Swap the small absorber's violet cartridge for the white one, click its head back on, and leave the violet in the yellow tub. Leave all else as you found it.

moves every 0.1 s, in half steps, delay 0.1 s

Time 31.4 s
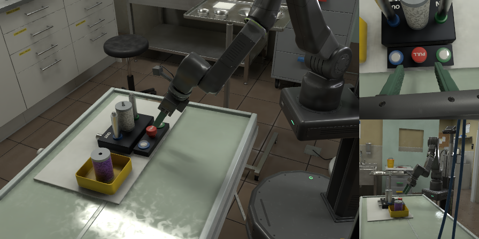C535 R478669493453587517535500594052e569559509

hold
hold
R499500503
R492514505
R483530511
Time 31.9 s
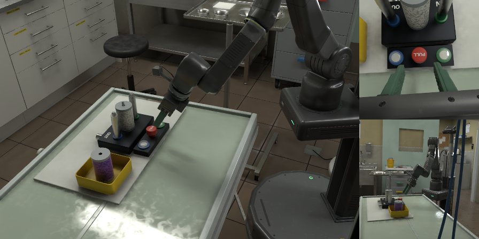C535 R478670493453587517535500594050e569559509

R477540513
R477540513
R479538511
R482534509
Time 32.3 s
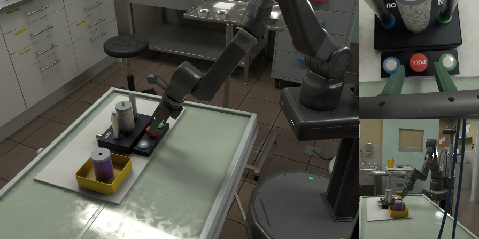C535 R472679495453587517535500594050e563564508

R484530508
R486524507
R493514504
R499504503
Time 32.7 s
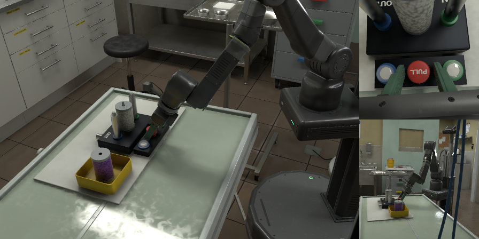C535 R469685497453587517535500594050e557569507

hold
R502498503500500500460
R501498502500500500460
R503498501500500500460
R503498501
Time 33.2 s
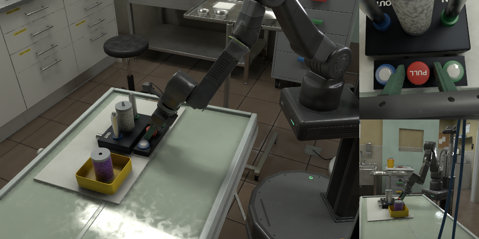C535 R469685497453587517535500594050e557569507

R501498502500500500460
R501498502500500500490
R501498502500500500490
R501498502500500500490
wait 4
R501478502
R501454502
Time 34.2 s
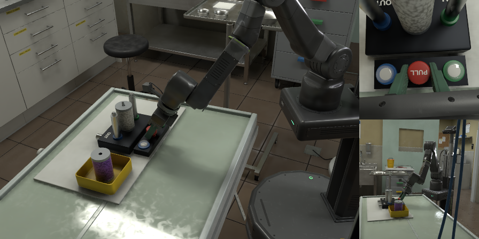C535 R469685497453587517535500594035e557569507

R503424501
R504406502
R501396502
R499394503
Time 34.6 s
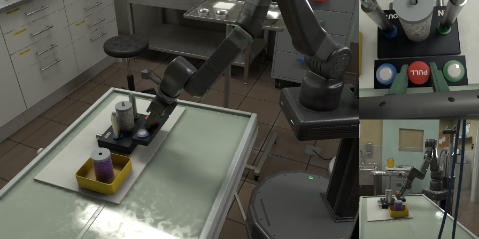C535 R469672497453587517534500594035e563563510

R495394503
R487400506
R457426518
R429456530
